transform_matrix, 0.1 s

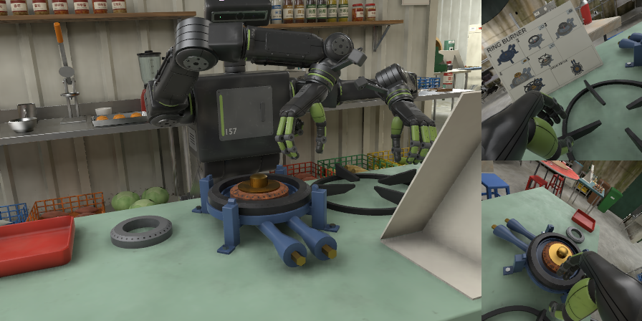R 442 15 126, 14 4 -99, 6 -100 -4, 45, tips 15 17 124, 24 77 125, 6 77 126, -10 41 66, -21 39 60. L 429 276 73, 14 -21 -97, -99 0 -15, 32, tips 15 -23 124, 21 -71 125, 4 -70 125, -12 -71 121, -27 -73 110. Base. Camera 1195 -368 325, -92 29 -25, 31 95 -5
right matrix: 0.989 0.061 0.135 0.442 0.055 -0.997 0.044 0.015 0.138 -0.036 -0.990 0.126; gripper: 0.045; thumb: 0.015 0.017 0.124; index: 0.024 0.077 0.125; middle: 0.006 0.077 0.126; ring: -0.010 0.041 0.066; little: -0.021 0.039 0.060
left matrix: -0.032 -0.989 0.145 0.429 -0.977 0.000 -0.215 0.276 0.212 -0.148 -0.966 0.073; gripper: 0.032; thumb: 0.015 -0.023 0.124; index: 0.021 -0.071 0.125; middle: 0.004 -0.070 0.125; ring: -0.012 -0.071 0.121; little: -0.027 -0.073 0.110
base: 0.000 0.000 0.000

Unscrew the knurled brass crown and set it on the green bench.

right matrix: 0.938 -0.336 0.089 0.444 -0.338 -0.941 0.005 0.004 0.082 -0.035 -0.996 0.126; ring: -0.010 0.041 0.065; little: -0.021 0.039 0.059
left matrix: -0.032 -0.989 0.146 0.429 -0.977 0.000 -0.215 0.276 0.213 -0.149 -0.966 0.074; middle: 0.003 -0.071 0.125; ring: -0.012 -0.072 0.121
